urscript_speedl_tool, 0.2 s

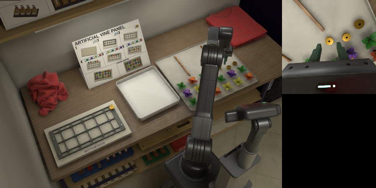R 407 1456 1356, 0 100 0, 99 0 -17, 42. Base. Camera 1520, -4 79 61, 100 5 0

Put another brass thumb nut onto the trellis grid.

speedl(in_tool([0.001, 0.003, 0.104, 0.00, 0.00, 0.00]), a=5)
rq_move(158)
set_base([0.000, 0.000, 0.00])
